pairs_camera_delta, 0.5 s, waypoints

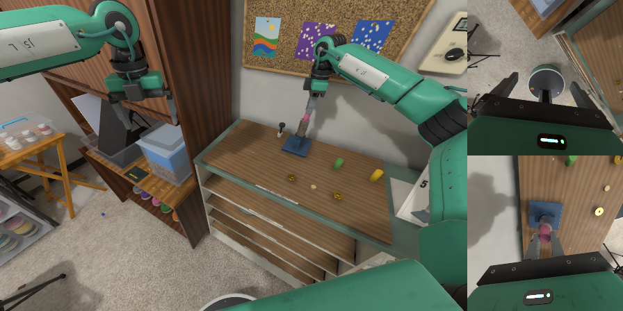R 301 -184 661, 0 74 68, -27 65 -71, 22. L -223 -93 452, 0 74 68, 98 -14 15, 110. Base. Camera 1377, 0 -74 -68

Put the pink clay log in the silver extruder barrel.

R: position x=+2 y=+8 z=+6 rotation rx=-0.1 ry=+0.1 rz=-0.1 grip=-3 | L: position x=+0 y=+0 z=+0 | base forward=+0 left=+0 turn_left=+0.0
